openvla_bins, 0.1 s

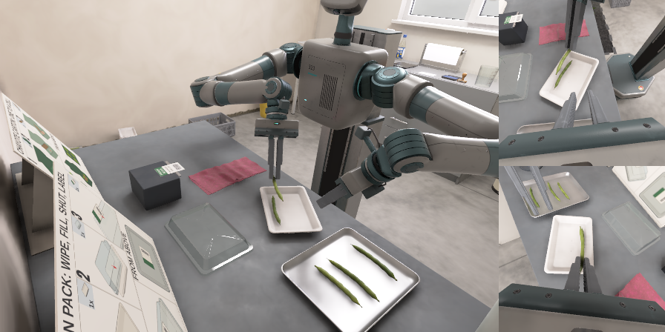R 75 28 922, -4 100 -7, -100 -4 -2, 8. L 202 89 802, -39 46 80, 79 -29 55, 28. Base. Camera 567, 4 -86 -51

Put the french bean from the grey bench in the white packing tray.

133 134 125 128 128 128 15 140 137 116 128 130 129 56 128 128 128
